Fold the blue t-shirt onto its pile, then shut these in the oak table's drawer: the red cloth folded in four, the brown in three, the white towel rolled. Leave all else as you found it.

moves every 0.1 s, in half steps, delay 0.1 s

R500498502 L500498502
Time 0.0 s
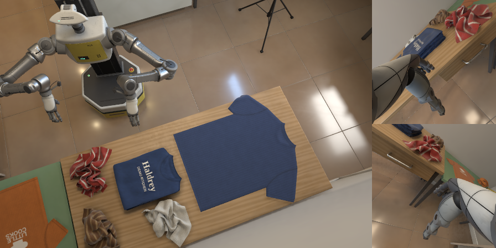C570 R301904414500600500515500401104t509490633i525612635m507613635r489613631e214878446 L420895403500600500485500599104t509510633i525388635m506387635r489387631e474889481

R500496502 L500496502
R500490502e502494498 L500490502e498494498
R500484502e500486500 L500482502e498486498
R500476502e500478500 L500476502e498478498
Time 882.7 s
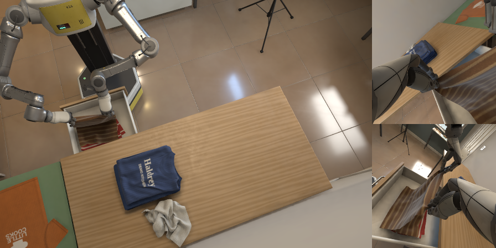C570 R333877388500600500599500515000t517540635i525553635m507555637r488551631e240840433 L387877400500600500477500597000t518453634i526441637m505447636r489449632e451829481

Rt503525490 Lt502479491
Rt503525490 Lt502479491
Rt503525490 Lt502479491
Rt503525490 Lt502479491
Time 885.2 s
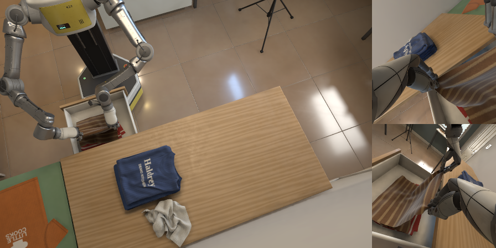C570 R339895370501600500598499522000t517540635i525553635m507555637r488551631e258843428 L391895387500600501470499595000t518453634i526441637m505447636r489449632e443836479

R504524482500498502500t503525490 L507524489t502479491
R501522492498496502500t503525490 L502524498500498500500t502479491
R497518506t503525490 L497522512500496500500t502479491
R491514521498498500500t503525490 L493516525498498500500t502479491
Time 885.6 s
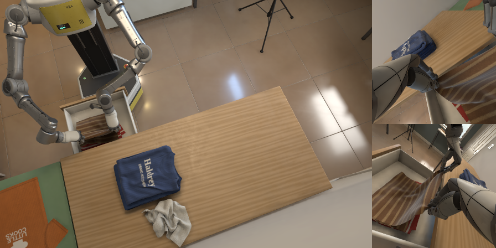C570 R340901367500600500597500524000t517540635i525553635m507555637r488551631e263843427 L392901385500600501468499595000t518453634i526441637m505447636r489449632e441839478

R486508531496500500500t503525490 L490508533496500500500t502479491
R486506535496500500500t503525490 L490506535494500499500t502479491e508512515
R486504535496500498500t503525490 L490506537t502479491
R486510531t503525490 L492510533496500500500t502479491
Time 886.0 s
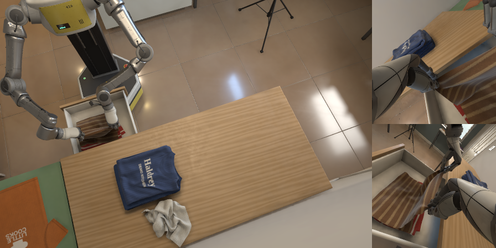C570 R338903373501600497597500525000t517540635i525553635m507555637r488551631e258846431 L390902391501600498468503595000t518453634i526441637m505447636r489449632e442842481

R489516527498500500500t503525490 L493516527t502479491
R491518525496500500500t503525490 L493520525498500500500t502479491
R489518525t503525490 L493520525498500500500t502479491
R489518525498500500500t503525490 L493518525498498500500t502479491
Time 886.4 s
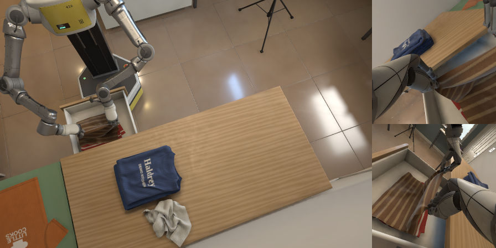C570 R336906379502600495597499524000t517540635i525553635m507555637r488551631e252850435 L388906396502600496468505595000t518453634i526441637m505447636r489449632e443845485

R489518523498500500500t503525490 L491518525498500500500t502479491
R489518523498500500500t503525490 L491518525496500500500t502479491
R489518523498500500500t503525490 L493518525t502479491e501514512
R491518525498500500500t503525490 L493520525498500500500t502479491e501512510
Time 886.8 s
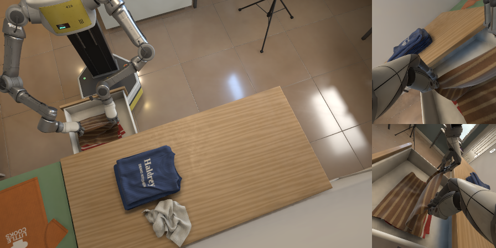C570 R334910383503600493597499524000t517540635i525553635m507555637r488551631e248853438 L386910401502600493468507594000t518453634i526441637m505447636r489449632e443849488

R491518525496500500500t503525490 L493518525498500498500t502479491e499514512
R489520525t503525490 L493518525498500500500t502479491e496516514
R489520525498500500500t503525490 L493520525498500500500t502479491e498516514
R489520523498500500500t503525490 L493520525496500500500t502479491e498518514
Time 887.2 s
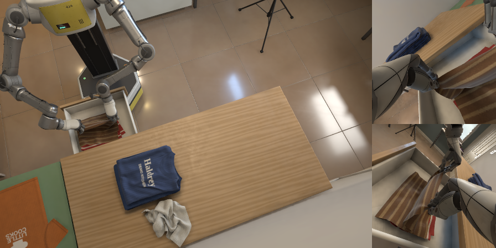C570 R333914388503600491597499525000t517540635i525553635m507555637r488551631e244856442 L385914406503600492468509594000t518453634i526441637m505447636r489449632e443852491

R489520523498500500500t503525490 L493520525t502479491e496518514
R489520523498500500500t503525490 L493522525498500500500t502479491e496516514
R489520523496500500500t503525490 L493520525498500500500t502479491
R489520523t503525490 L493520525498500500500t502479491
